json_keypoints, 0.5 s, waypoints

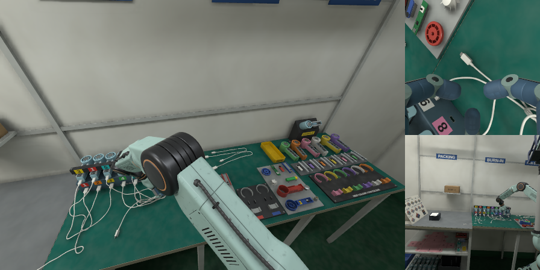R 537 97 90, -3 -54 -84, 16 83 -54, 29, tips 0 -22 133, 20 11 133, -19 11 132. Base. Camera 50 169 731, 71 -38 -59, -47 -88 0
{"arm": {"points": [541.1, 162.2, 190.4, 533.6, 77.0, 102.7, 541.2, 117.4, 76.4], "thumb": [0.0, -22.4, 132.6], "index": [19.7, 10.7, 132.9], "middle": [-19.4, 11.0, 132.5]}, "base": [0.0, 0.0, 0.000]}

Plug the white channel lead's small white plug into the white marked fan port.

{"arm": {"points": [544.0, 133.9, 180.5, 522.8, 53.7, 90.4, 534.2, 93.8, 65.2], "index": [19.8, 11.4, 133.1], "middle": [-19.6, 11.7, 132.6]}}
